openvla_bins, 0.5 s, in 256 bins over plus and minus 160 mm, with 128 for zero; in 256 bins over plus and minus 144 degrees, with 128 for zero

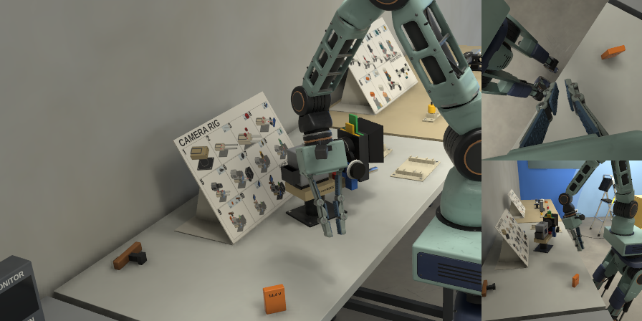R 202 143 1554, 18 98 1, -97 18 -18, 18. Base. Camera 870, -10 -92 -38

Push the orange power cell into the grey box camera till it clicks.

128 128 128 128 128 128 33 167 189 128
